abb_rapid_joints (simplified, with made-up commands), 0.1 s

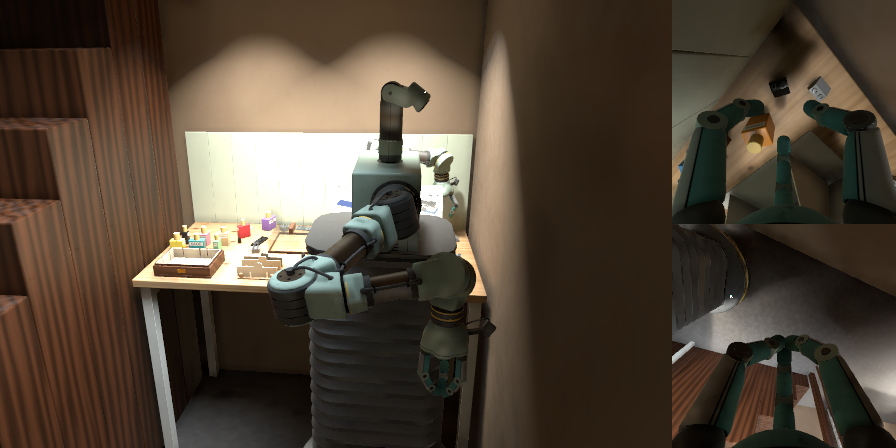R joints 105 124 -98 133 -136 123 -114, 144 -519 169, 1 0 -100, -16 -99 0, 0, tips 0 -6 146, 5 6 147, -8 5 147. L joints 98 107 -108 86 -120 88 -61, 227 715 104, 8 8 -99, 96 -27 5, 52, tips 0 34 147, 29 -17 147, -29 -17 147. Torso joints 408. Base. Camera 52 -1367 810, -12 93 -34, 99 13 -1
T_ROB_R: MoveAbsJ [105.4,124.3,-97.6,133.5,-135.7,123.3,-114.2], v10, fine, tool0;
T_ROB_R: g_MoveTo 0.0;
T_ROB_R: Set_thumb [0.0,-6.1,146.1];
T_ROB_R: Set_index [5.3,5.7,147.1];
T_ROB_R: Set_middle [-7.7,5.0,146.8];
T_ROB_L: MoveAbsJ [98.4,107.1,-108.3,86.4,-120.4,88.0,-60.8], v10, fine, tool0;
T_ROB_L: g_MoveTo 51.7;
T_ROB_L: Set_thumb [0.0,33.7,146.7];
T_ROB_L: Set_index [29.5,-17.3,147.2];
T_ROB_L: Set_middle [-29.1,-17.1,146.7];
Set_torso [408.0];
Set_base [0.0,0.0,0.0];

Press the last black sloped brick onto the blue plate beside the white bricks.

T_ROB_R: MoveAbsJ [105.6,124.5,-98.6,133.5,-135.9,122.6,-114.0], v40, fine, tool0;
T_ROB_R: Set_thumb [0.0,-3.3,144.1];
T_ROB_R: Set_index [0.4,2.7,145.1];
T_ROB_R: Set_middle [-3.2,3.6,144.7];
T_ROB_L: MoveAbsJ [103.6,106.1,-119.3,84.3,-118.6,80.0,-51.0], v500, fine, tool0;
T_ROB_L: g_MoveTo 50.6;
T_ROB_L: Set_thumb [0.0,33.5,146.7];
T_ROB_L: Set_index [29.3,-17.1,147.2];
T_ROB_L: Set_middle [-29.5,-17.6,146.7];
Set_torso [412.1];
Set_base [-0.1,0.0,0.0];
